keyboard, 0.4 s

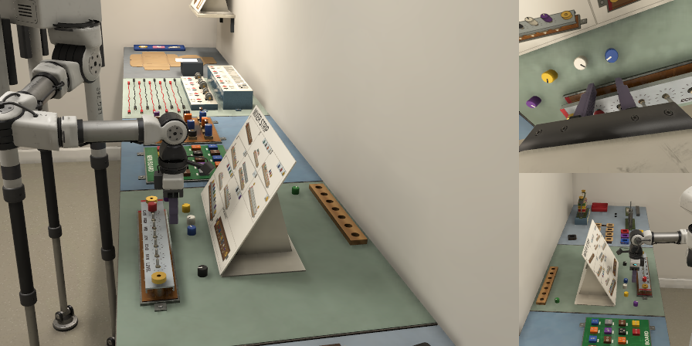R -184 626 1209, 0 100 0, 14 0 -99, 36. Base. Camera 670, 2 39 92, 100 -4 0

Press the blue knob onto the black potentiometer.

> d40 f6 s13 e26
